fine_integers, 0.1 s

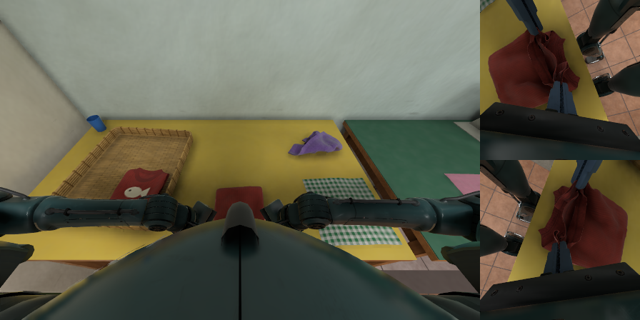R 266 -65 59, 7 47 -88, 80 50 33, 3. L 258 72 61, 6 -48 -87, -79 51 -33, 3. Base. Head 0 50. Camera 106 0 588, 64 0 -77, 0 -100 0
26577,-6452,5868,-13214,-25876,-6940,292,25813,7154,6122,12994,-25762,7024,301,0,0,0,1,8728

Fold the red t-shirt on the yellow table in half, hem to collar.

26107,-6449,3072,-12018,-26468,-6833,0,25445,7149,3326,11802,-26344,6903,0,-9,-2,0,1,8727
